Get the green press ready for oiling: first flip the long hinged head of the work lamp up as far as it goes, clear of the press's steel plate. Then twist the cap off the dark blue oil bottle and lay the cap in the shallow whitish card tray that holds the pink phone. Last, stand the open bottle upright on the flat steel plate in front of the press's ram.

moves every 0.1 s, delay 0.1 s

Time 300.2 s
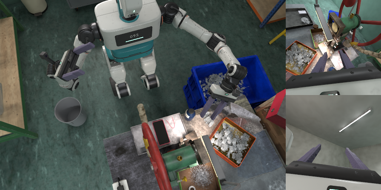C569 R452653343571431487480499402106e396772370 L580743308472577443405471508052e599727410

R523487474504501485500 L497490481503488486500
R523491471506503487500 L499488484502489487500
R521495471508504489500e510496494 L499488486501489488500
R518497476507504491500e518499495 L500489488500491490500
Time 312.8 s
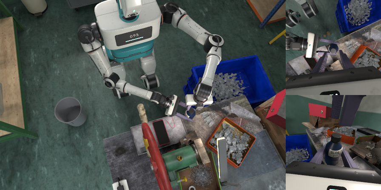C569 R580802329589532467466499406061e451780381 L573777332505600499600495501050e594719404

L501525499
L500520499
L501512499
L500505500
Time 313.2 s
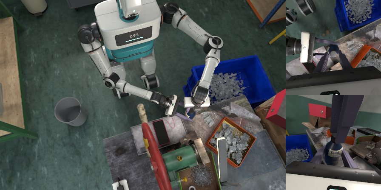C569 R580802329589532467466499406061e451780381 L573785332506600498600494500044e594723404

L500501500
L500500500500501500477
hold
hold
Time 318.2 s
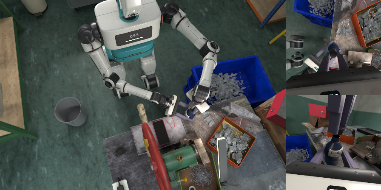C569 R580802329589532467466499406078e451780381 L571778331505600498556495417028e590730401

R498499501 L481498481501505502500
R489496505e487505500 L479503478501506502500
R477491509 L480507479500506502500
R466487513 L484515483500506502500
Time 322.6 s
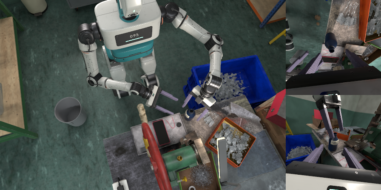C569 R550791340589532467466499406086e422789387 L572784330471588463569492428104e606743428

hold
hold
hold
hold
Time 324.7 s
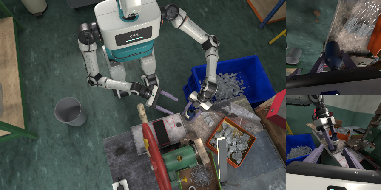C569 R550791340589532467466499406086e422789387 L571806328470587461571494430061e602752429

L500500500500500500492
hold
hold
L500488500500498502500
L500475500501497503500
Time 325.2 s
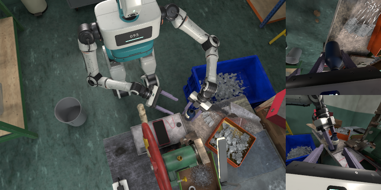C569 R550791340589532467466499406086e422790387 L571805328469587461572495431061e603751429

L500466496501495504500
L500466490501494504500
L501476477501493503500
L502488464501492502500
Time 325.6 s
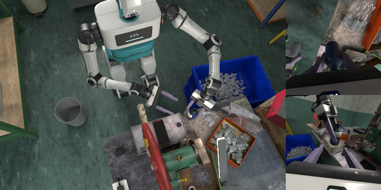C569 R550791340589532467466499406086e422789387 L572792323468586460578500438061e602747424

L503497458500491501500
L504499457499490500500
L504500457499490499500
L504500457499491499500
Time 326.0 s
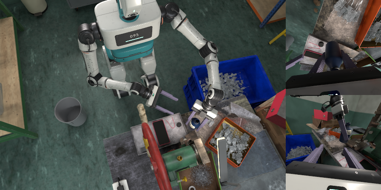C569 R550791340589532467466499406086e422790387 L573791305473586457586502449061e593744408

L504501460499492499500
L504502465499492499500
L503505475499494499500
L502509487
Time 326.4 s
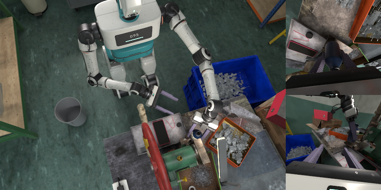C569 R550791340589532467466499406086e422790387 L574792290477586454591501458061e581739396

L502512495500499499500
L501512499
L500507500
hold
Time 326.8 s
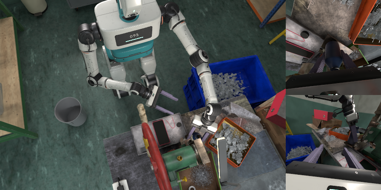C569 R550791340589532467466499406086e422790387 L575796289479586453591500459061e578739395

hold
hold
L500501500500500500521
hold
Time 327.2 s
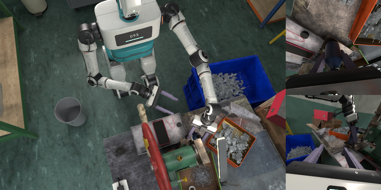C569 R550791340589532467466499406086e422789387 L575797289479586453591500459061e578739395

hold
hold
hold
hold
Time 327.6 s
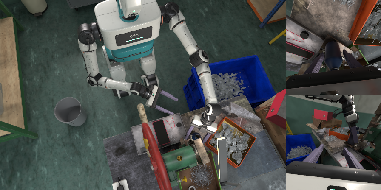C569 R550791340589532467466499406086e422789387 L575797289479586454591500459082e578739395

L501498501
L502491505
L505481510
L507471515
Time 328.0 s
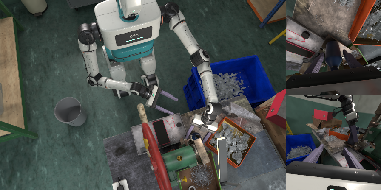C569 R550791340589532467466499406086e422789387 L576793291479586453591500459082e582739397

L509464519
L509460520
L509459519
L508458518
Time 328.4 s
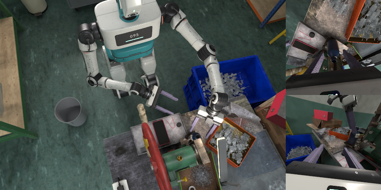C569 R550791340589532467466499406086e422789387 L580776299479586453591500459082e592736404

L508458518
L507459516
L507464515
L505472511
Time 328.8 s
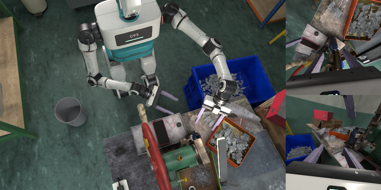C569 R550791340589532467466499406086e422789387 L583758307479586453591500459082e597729408

L503480508
L501490504
hold
hold
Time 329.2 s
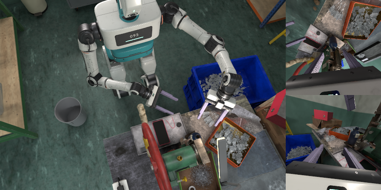C569 R550791340589532467466499406086e422789387 L584753309479586453591500459082e598727409

hold
hold
hold
hold
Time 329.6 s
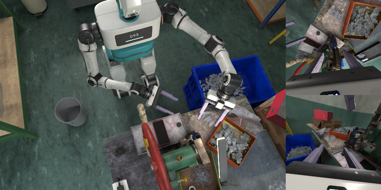C569 R550791340589532467466499406086e422789387 L584753309479586453591500459082e598727408

hold
hold
hold
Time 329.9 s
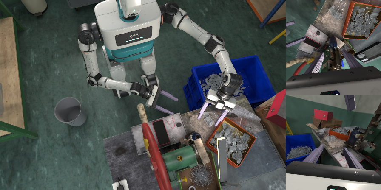C569 R550791340589532467466499406086e422790387 L584753309479586453591500459082e598727408

hold
hold
hold
hold
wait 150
done
